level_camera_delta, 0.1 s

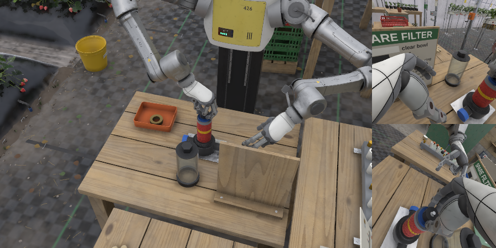R 45 972 963, 0 100 1, 88 0 -48, 26, tips 15 29 134, 26 71 135, 7 70 136, -11 47 60. L 217 984 854, -55 76 34, 53 0 85, 85, tips 10 0 134, 25 -101 136, 7 -101 135, -11 -44 71. Base. Camera 1186, -2 73 68, 100 2 0

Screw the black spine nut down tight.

R500500500499508500485t499509498i499497499m500496498r500499500 L500500500500500500501t500500500i500500500m500500500r500500500 B500500500
